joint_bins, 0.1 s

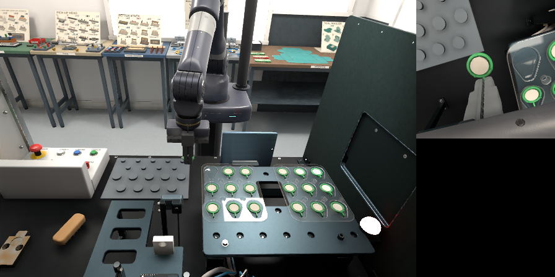R joints 10 45 75 0 60 -10, 567 -91 186, 0 -1 -100, -1 100 -1, 1. Torso joints 573. Base. Camera 1140 -66 646, -83 4 -56, 3 100 4

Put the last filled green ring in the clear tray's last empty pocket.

120 130 125 128 129 136 1 128 128 128 128
